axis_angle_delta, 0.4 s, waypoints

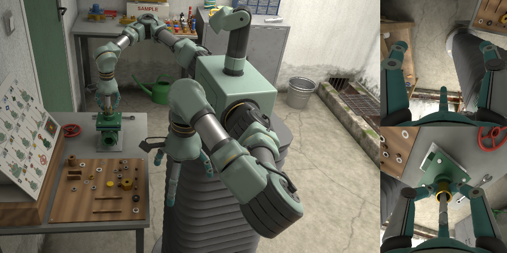R 395 -374 166, 0 0 -100, -7 -100 0, 25, tips 0 -20 146, 18 10 146, -18 10 146. L 278 297 366, 0 0 -100, 50 -87 0, 142, tips 0 82 147, 71 -41 147, -71 -41 147. Base. Camera 487 890 967, -29 -77 -57, -95 29 9

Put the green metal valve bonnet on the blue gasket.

right position: 0.0 0.1 -0.7; rotation: -0.05 -0.30 -0.95 0.5; gripper: 1.1; thumb: 0.0 2.4 -1.3; index: -2.8 -1.7 -2.0; middle: 2.8 -1.7 -2.0
left position: 0.0 0.0 0.0; rotation: -0.98 -0.21 -0.02 0.1
base: 0.0 0.0 0.0
